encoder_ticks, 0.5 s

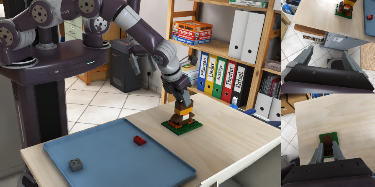R joints -26 59 5 63 37 39 103, 566 149 108, 12 48 -87, 97 -23 0, 30. L joints 68 7 41 136 101 39 -1, 261 312 108, 60 -18 -78, -21 -97 6, 94. Torso joints 634. Base. Camera 1020 -665 537, -57 71 -41, 77 64 4
1755,2717,2103,2769,2471,2492,3216,30,2818,2124,2516,3598,3192,2495,2038,94,634,0,0,2048

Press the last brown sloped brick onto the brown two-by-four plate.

1756,2717,2103,2770,2470,2494,3217,44,2819,2124,2517,3598,3192,2495,2037,94,634,0,0,2048
